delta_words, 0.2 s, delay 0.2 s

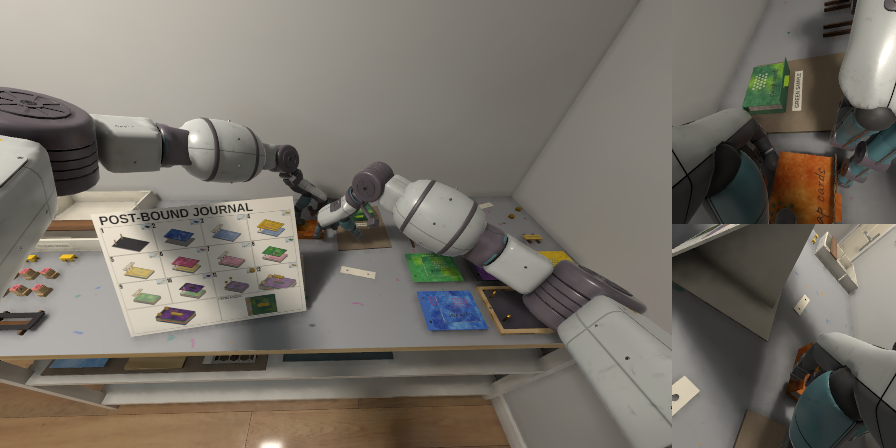R 4 530 516, 13 97 23, -99 11 10, 85, tips 21 -14 152, 20 130 152, 9 54 93. L -89 551 599, -14 95 -29, -82 -28 -50, 31, tips 21 -23 136, 24 -95 139, 8 -54 93. Base. Head 5 43. Camera 570, 0 68 73, 100 0 0

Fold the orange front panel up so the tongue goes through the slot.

R near 3 tipaway 0 close 1t500501500i501500500m500500500 L down 7 near 2 tipaway 0 close 1t503500502i500501500m500500500 B500500500 E500499
